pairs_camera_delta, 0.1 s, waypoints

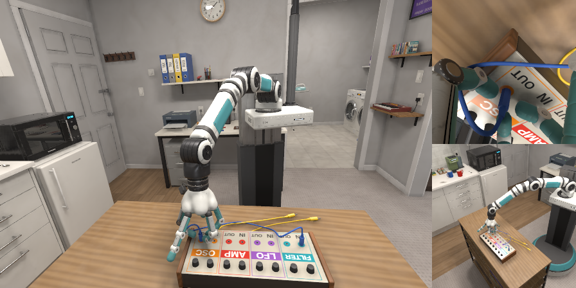R -43 270 584, 4 99 12, 95 -1 -30, 28, tips 0 -23 133, 111 -36 131, 12 17 133, -12 17 132, -108 -35 134. Base. Camera 505, -7 -94 -33

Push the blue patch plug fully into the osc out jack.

position x=+0 y=-40 z=-13 rotation rx=-0.2 ry=+0.3 rz=+0.0 grip=-1 thumb thumb_x=+0 thumb_y=+1 thumb_z=+1 index index_x=+3 index_y=-1 index_z=-3 middle middle_x=+0 middle_y=+0 middle_z=+0 ring ring_x=+0 ring_y=-1 ring_z=+0 little little_x=-5 little_y=-1 little_z=-5 | base forward=+0 left=+0 turn_left=+0.0
